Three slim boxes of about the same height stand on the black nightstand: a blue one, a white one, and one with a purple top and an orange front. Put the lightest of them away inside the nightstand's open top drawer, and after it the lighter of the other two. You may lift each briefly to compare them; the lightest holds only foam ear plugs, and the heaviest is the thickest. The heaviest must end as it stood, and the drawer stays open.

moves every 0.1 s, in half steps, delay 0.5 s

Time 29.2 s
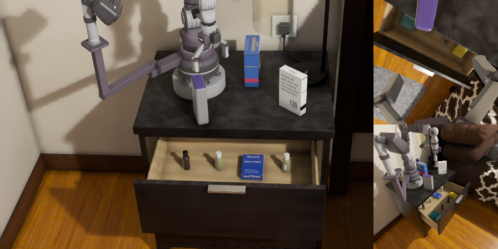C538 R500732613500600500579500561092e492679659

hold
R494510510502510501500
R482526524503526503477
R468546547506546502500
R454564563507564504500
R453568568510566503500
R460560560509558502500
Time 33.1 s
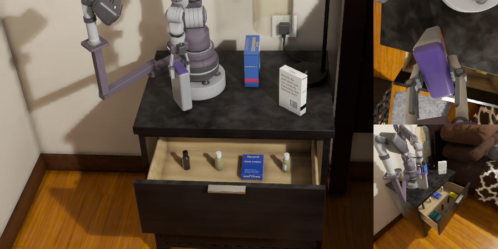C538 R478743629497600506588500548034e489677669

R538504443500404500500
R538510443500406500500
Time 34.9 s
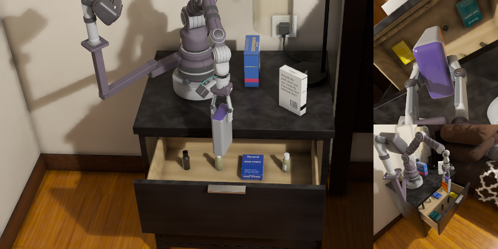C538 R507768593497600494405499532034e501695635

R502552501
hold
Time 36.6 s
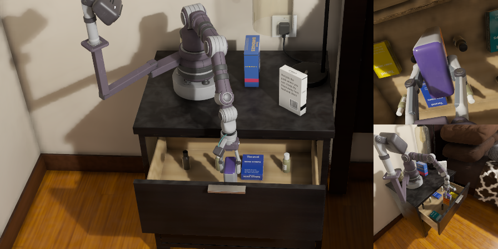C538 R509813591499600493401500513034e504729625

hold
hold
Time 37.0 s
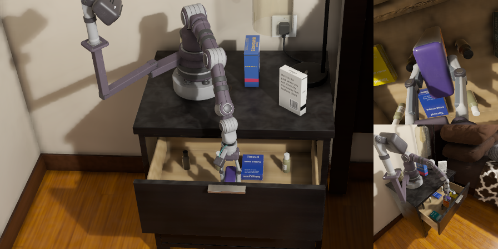C538 R509820591499600493401500513034e503738626

R500502500500502500527
R500500500
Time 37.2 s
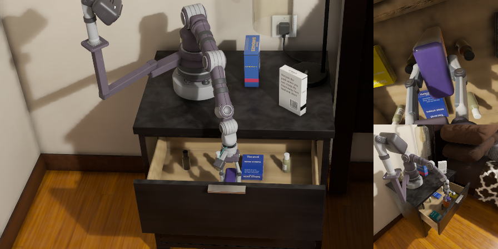C538 R509821591499600493401500513034e503739626

hold
hold
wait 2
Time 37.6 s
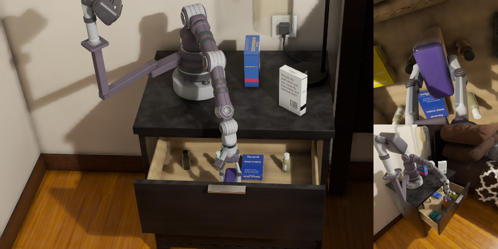C538 R509821591499600493401500513034e503739626

hold
hold
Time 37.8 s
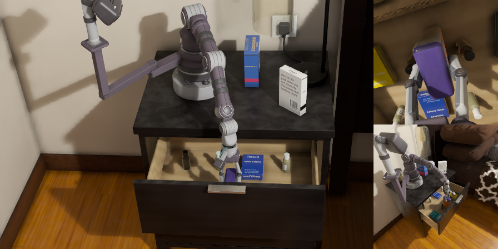C538 R509821591499600493401500514042e503739626

hold
hold
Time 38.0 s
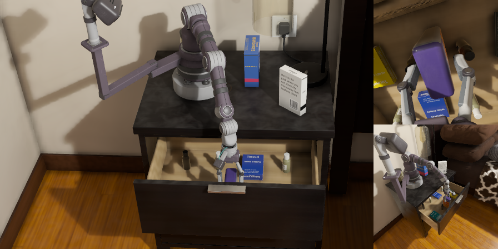C538 R509821591499600493401500514059e503739626

R500478500
R500452500
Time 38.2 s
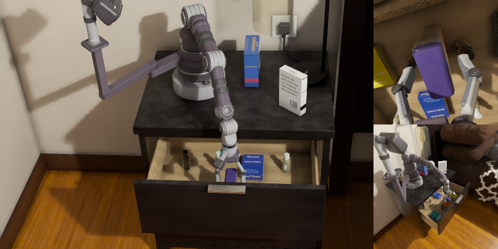C538 R509821591499600493401500514061e503739626

R503418503500498500500e506406487
R505394504e505386494
R509376508501494498500
R512368513503492500500
R519366518503488500500
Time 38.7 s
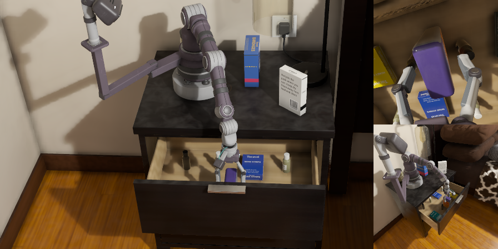C538 R509820591499600493401500514061e503735626

R525368524502486501500
R531370529502482501500
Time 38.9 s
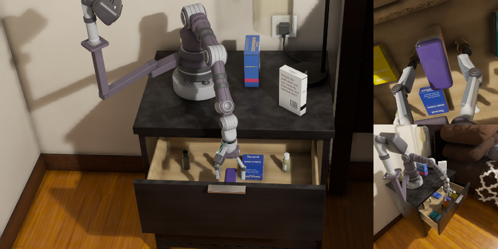C538 R510813591499600493401500514061e504726625

R540374534503480500500
R547378540503476500500
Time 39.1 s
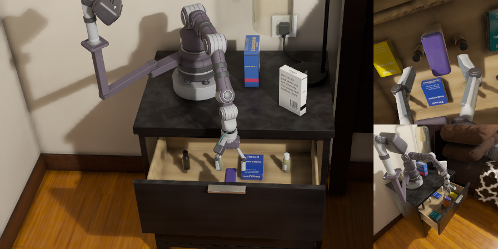C538 R510803592500600493401500512061e504716626

R556384545503472500500
R564392552503466500500
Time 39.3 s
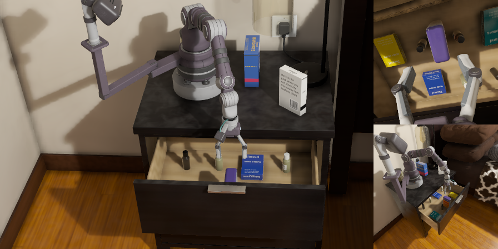C538 R512792593500600493400500509061e505707629

R573400556503462500500
R580408563503458500500
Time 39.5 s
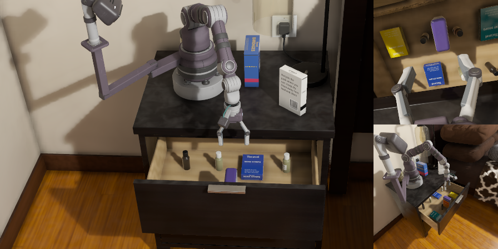C538 R514781596500600493400500504061e506699633

R585416567504456501500
R590426571504454501500
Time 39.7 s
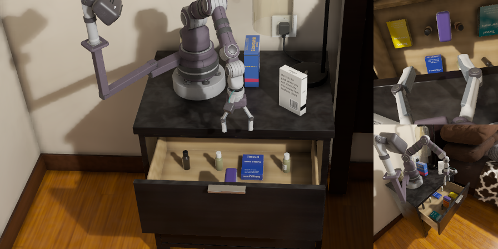C538 R518771599500600494400500497061e506693638

R594436572504454501500
R595448573504452501500
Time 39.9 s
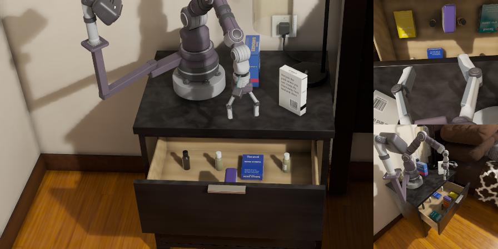C538 R523763603501600494401500488061e506689644

R595458573504452501500
R594474569506454502500
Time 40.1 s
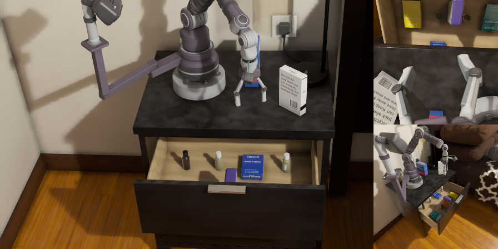C538 R530755608502600495403500477061e507686648

R589488562506458502500
R571508547504468501500
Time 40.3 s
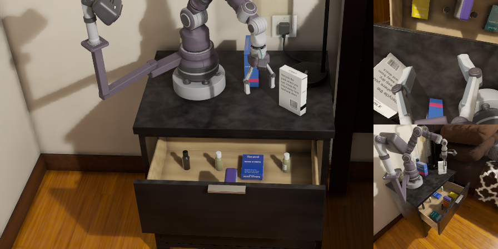C538 R537749614502600496407500464061e508685651

R548524530504478501500
R525524516
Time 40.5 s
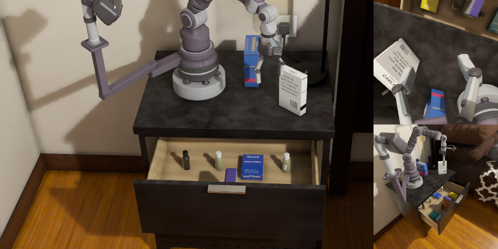C538 R545745619502600497412500452061e511686653

R512516508
hold
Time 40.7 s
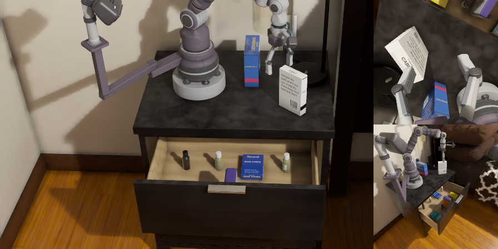C538 R552743625501600499419500441061e515688654

hold
hold
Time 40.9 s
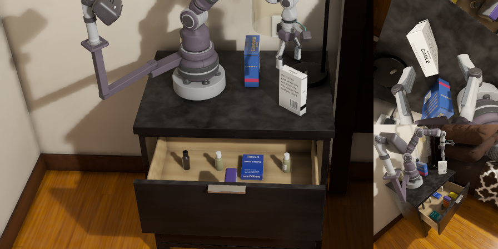C538 R558743629500600500425500434061e518690654

R500518500
R500536500497502500500
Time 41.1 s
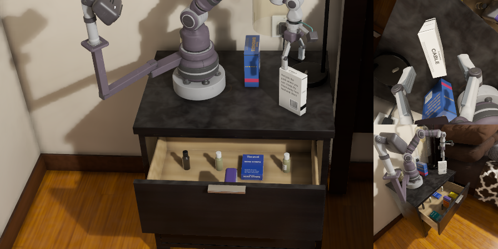C538 R560746630500600501427500432061e519691653

R499550502
R499554502497502500461
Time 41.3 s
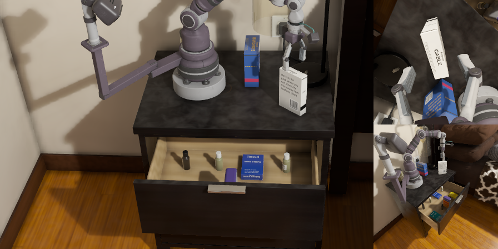C538 R560746630500600501427501432061e519691653

R499550502
R500544500500502500500
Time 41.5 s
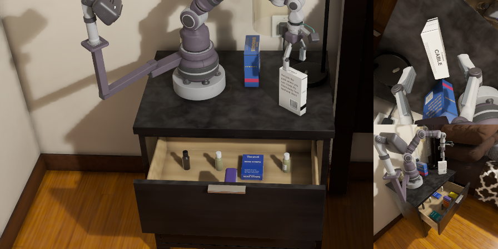C538 R560746630500600501427501432061e519691653

R500530500
hold
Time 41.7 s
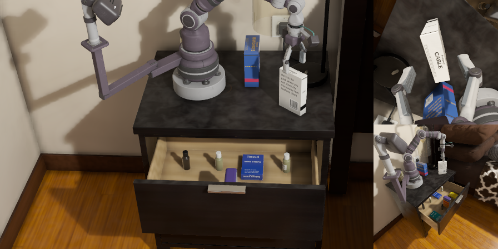C538 R560750630500600500427500432061e520692653

hold
hold
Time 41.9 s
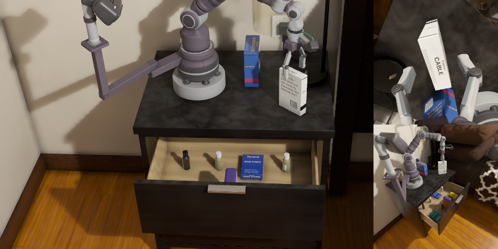C538 R560755631500600500426500432058e520693653

hold
R496474499
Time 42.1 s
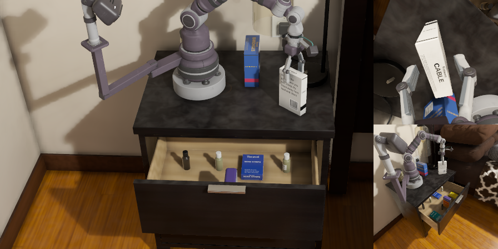C538 R560758631500600500426500433043e521694653

R491448495498504499500
R470416485498510499500
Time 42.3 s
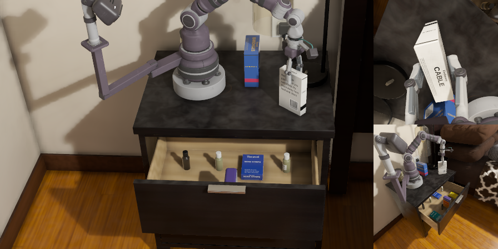C538 R560758631500600500426500433026e521694653

R447402473497520497500
R417410459497530497500
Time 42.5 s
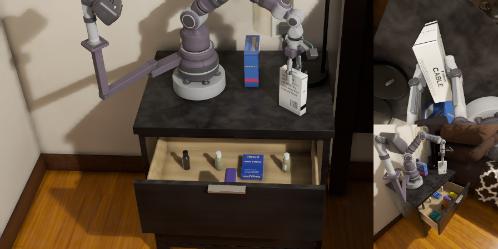C538 R560758631500600500426500433025e521694653

R396430446496538499500
R381456436496544499500
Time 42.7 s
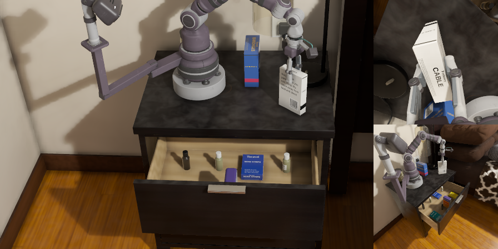C538 R559755630500600500426500433025e520693653

R374476429496548499500
R371496427497550500500
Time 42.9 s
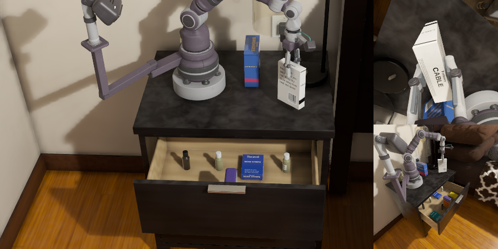C538 R556748629501600499423500436025e517689654

R369510426499550502500
R371524427500550500500
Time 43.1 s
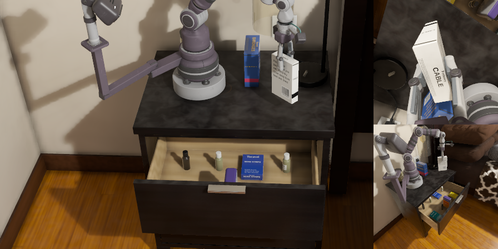C538 R549741625502600498417500444025e511685655

R372534428500550500500
R374548432500550500500
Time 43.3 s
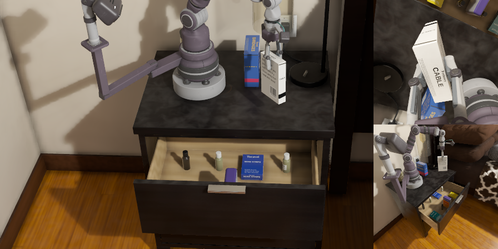C538 R539739619502600496411500455025e506683655

R378562436502548501500
R386578445502544501500
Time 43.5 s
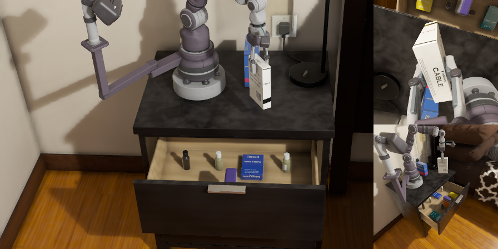C538 R529739613502600496405500468025e503682654

R396594456502542501500
R407610471503536503500
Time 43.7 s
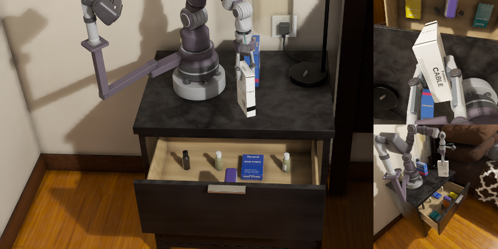C538 R519741607502600496402501481025e500682652

R419624484504532501500
R434634497504526501500
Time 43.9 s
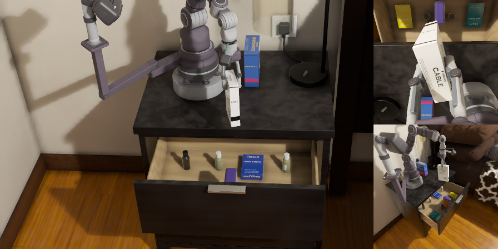C538 R509746602501600496400501495025e499684648

R449640507503520500500
R465640510503514500500
